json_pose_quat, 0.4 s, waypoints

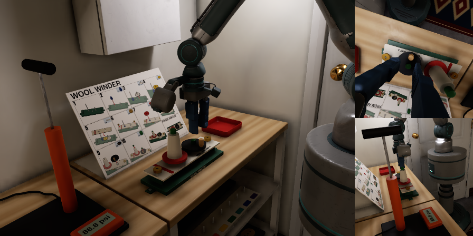R 450 228 131, 1 0 -100, -6 100 0, 32. Base. Camera -129 870 517, 66 -65 -37, -71 -70 -6
{"arm": {"position": [0.450, 0.228, 0.131], "rotation": [0.003, -0.028, 1.000, 0.002], "gripper": 0.032}, "base": [0.000, 0.000, 0.000]}

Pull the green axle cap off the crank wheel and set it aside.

{"arm": {"position": [0.467, 0.227, 0.111], "rotation": [0.000, -0.025, 1.000, 0.018]}}
